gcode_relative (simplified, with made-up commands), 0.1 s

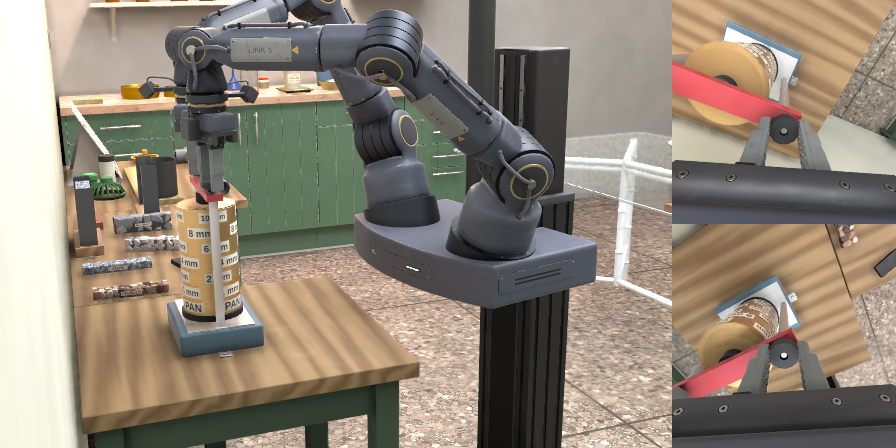R 503 -184 309, 0 0 -100, -56 -83 0, 29. L 536 -32 308, 0 0 -100, -11 99 0, 28. Base. Camera 1042 1255 589, -49 -84 -25, -86 51 -2

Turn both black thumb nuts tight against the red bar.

T1 G91 G1 X0.0 Y0.0 Z0.0 A0.0 B0.0 C-2.1 S43.6
T2 G91 G1 X-0.1 Y0.7 Z-0.1 A-0.3 B-0.1 C-2.1 S43.1
